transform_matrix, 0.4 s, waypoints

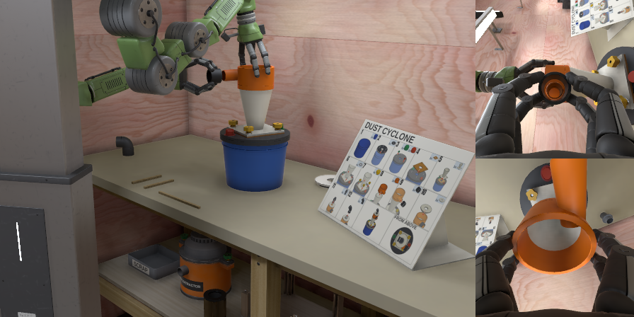R 562 -422 384, 10 -17 -98, 87 48 0, 106, tips 19 -62 147, 18 60 147, -18 60 147, -18 -62 147. L 503 -292 366, -1 -100 0, 0 0 -100, 29, tips 19 22 146, 18 -22 146, -18 -24 146, -18 24 146. Base. Camera -1262 -720 594, 95 18 -27, 19 -98 0
right matrix: -0.474 0.875 0.101 0.562 0.857 0.485 -0.174 -0.422 -0.201 0.004 -0.980 0.384; gripper: 0.106; thumb: 0.019 -0.062 0.147; index: 0.018 0.060 0.147; middle: -0.018 0.060 0.147; ring: -0.018 -0.062 0.147
left matrix: -1.000 0.002 -0.005 0.503 0.005 0.001 -1.000 -0.292 -0.002 -1.000 -0.001 0.366; gripper: 0.029; thumb: 0.019 0.022 0.146; index: 0.018 -0.022 0.146; middle: -0.018 -0.024 0.146; ring: -0.018 0.024 0.146
base: 0.000 0.000 0.000

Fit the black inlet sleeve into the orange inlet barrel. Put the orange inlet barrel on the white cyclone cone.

right matrix: -0.476 0.874 0.094 0.564 0.859 0.486 -0.160 -0.422 -0.186 0.004 -0.983 0.364; gripper: 0.091; thumb: 0.018 -0.032 0.148; index: 0.018 0.014 0.144; middle: -0.016 0.015 0.144; ring: -0.016 -0.014 0.144
left matrix: -1.000 0.000 -0.005 0.506 0.005 0.003 -1.000 -0.296 0.000 -1.000 -0.003 0.365; gripper: 0.014; thumb: 0.019 -0.001 0.135; index: 0.020 0.014 0.129; middle: -0.016 0.013 0.128; ring: -0.016 -0.012 0.129
base: 0.000 0.000 0.001
